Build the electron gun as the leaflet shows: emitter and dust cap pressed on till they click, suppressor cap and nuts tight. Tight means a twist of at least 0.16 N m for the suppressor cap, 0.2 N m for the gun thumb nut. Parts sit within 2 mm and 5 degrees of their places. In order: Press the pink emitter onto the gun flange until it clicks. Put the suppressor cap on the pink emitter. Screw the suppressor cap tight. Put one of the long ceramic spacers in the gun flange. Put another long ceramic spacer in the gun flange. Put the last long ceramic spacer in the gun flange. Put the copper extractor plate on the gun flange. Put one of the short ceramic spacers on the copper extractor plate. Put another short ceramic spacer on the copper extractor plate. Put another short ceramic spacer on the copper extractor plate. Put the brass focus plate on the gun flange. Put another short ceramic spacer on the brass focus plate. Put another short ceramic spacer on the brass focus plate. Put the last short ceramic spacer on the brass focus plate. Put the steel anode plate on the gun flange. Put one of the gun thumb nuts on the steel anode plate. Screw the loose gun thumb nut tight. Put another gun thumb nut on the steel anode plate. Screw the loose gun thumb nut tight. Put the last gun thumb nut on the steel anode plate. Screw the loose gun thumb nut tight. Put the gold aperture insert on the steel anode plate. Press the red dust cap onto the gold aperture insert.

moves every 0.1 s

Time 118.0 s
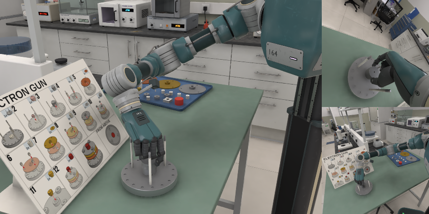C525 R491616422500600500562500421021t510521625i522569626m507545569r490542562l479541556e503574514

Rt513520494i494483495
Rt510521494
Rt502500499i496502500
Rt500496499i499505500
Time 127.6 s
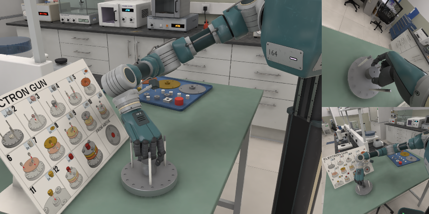C525 R491616422500600500562500421019t506523625i525568626m507545569r490542562l479541556e503574514

Ri492484495
Rt513520494i493483495
Rt511521494
Rt503499499i496502500
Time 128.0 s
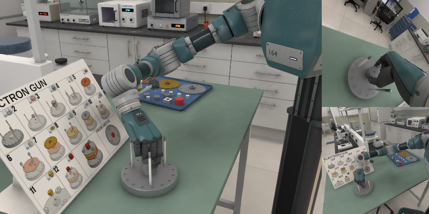C525 R491616422500600500562499421021t518522625i514571625m507545569r490542562l479541556e503574514

Rt501496499i499505500
Rt498496500i500505500
Rt493497500i506503500
Rt485501500i514499500
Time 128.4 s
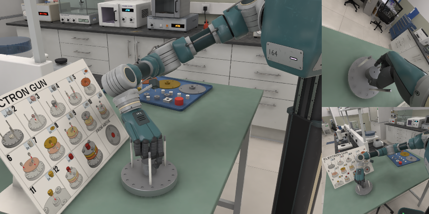C525 R491616422500600500561500421028t514517624i517576625m507545569r490542562l479541556e503574515

Rt480506500i519494500
Rt482509500i516492500
Rt493512500i507489499
Rt505516500i496485498
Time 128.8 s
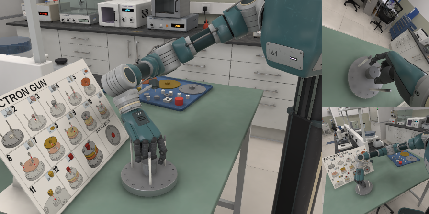C525 R491616422500600500561500421014t495527625i535566625m507545569r490542562l479541556e503574514

Rt513519498i490482495
Rt516513499
Rt516512499
Rt516512499i492488496
